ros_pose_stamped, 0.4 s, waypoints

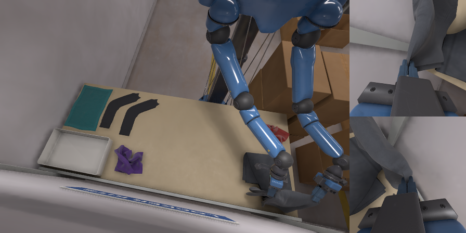R 789 92 256, 60 6 -80, 73 -44 51, 6. L 806 311 254, 72 -37 -59, -62 4 -78, 6. Base. Camera 809 -403 1186, -42 -1 -91, -4 100 0
right_pose: {position: {x: 0.7892, y: 0.0924, z: 0.2558}, orientation: {x: 0.801, y: 0.508, z: 0.282, w: 0.141}}
right_gripper: {position: 0.0064}
left_pose: {position: {x: 0.8056, y: 0.3107, z: 0.2537}, orientation: {x: -0.555, y: 0.697, z: -0.415, w: 0.186}}
left_gripper: {position: 0.0064}
base: {forward: 0.0000, left: 0.0000, turn_left: 0.000}

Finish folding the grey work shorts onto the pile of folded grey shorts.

right_pose: {position: {x: 0.6691, y: 0.1034, z: 0.1569}, orientation: {x: 0.808, y: 0.511, z: 0.264, w: 0.128}}
right_gripper: {position: 0.0076}
left_pose: {position: {x: 0.6850, y: 0.3216, z: 0.1540}, orientation: {x: -0.565, y: 0.701, z: -0.401, w: 0.169}}
left_gripper: {position: 0.0054}
base: {forward: 0.0000, left: 0.0002, turn_left: 0.000}
